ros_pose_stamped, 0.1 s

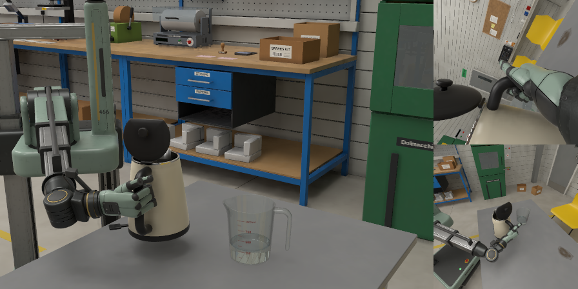R 704 316 211, -43 87 22, 89 45 -6, 0, tips 65 96 79, 22 34 65, 5 37 57, -12 41 62. Camera 1891 243 662, -94 17 -29, 18 98 0
pose: {position: {x: 0.7036, y: 0.3157, z: 0.2107}, orientation: {x: -0.346, y: -0.519, z: -0.392, w: 0.676}}
gripper: {position: 0.0000}
thumb: {thumb_x: 0.0649, thumb_y: 0.0959, thumb_z: 0.0794}
index: {index_x: 0.0216, index_y: 0.0343, index_z: 0.0654}
middle: {middle_x: 0.0049, middle_y: 0.0373, middle_z: 0.0568}
ring: {ring_x: -0.0121, ring_y: 0.0407, ring_z: 0.0623}

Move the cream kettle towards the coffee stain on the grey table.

pose: {position: {x: 0.7812, y: 0.3137, z: 0.2089}, orientation: {x: -0.387, y: -0.484, z: -0.443, w: 0.649}}
thumb: {thumb_x: 0.0645, thumb_y: 0.0961, thumb_z: 0.0794}
index: {index_x: 0.0218, index_y: 0.0362, index_z: 0.0609}
middle: {middle_x: 0.0050, middle_y: 0.0400, middle_z: 0.0538}
ring: {ring_x: -0.0121, ring_y: 0.0420, ring_z: 0.0587}
